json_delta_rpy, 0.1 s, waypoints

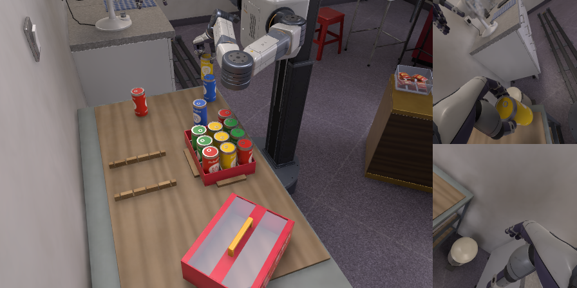R 480 -288 1133, 0 0 -100, 100 0 0, 96, tips 15 -12 123, 21 106 124, 4 106 125, -13 107 122, -28 104 102. L 323 -10 977, -1 0 -100, -42 91 0, 45, tips 15 -16 124, 24 -76 125, 7 -77 125, -10 -40 60, -21 -40 54. Camera 736 1254 1649, -26 -71 -66, -94 34 0

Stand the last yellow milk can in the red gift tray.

{"right": {"position": {"x": -0.6, "y": 0.4, "z": 0.3}}, "left": {"position": {"x": 7.2, "y": 22.1, "z": 72.7}, "grip": 0.32, "thumb": {"thumb_x": 1.3, "thumb_y": -18.3, "thumb_z": -2.9}, "index": {"index_x": -1.4, "index_y": 9.3, "index_z": -1.4}, "middle": {"middle_x": -0.2, "middle_y": 9.5, "middle_z": -2.7}, "ring": {"ring_x": 0.0, "ring_y": -0.6, "ring_z": -2.7}, "little": {"little_x": 0.1, "little_y": -0.7, "little_z": -1.8}}}
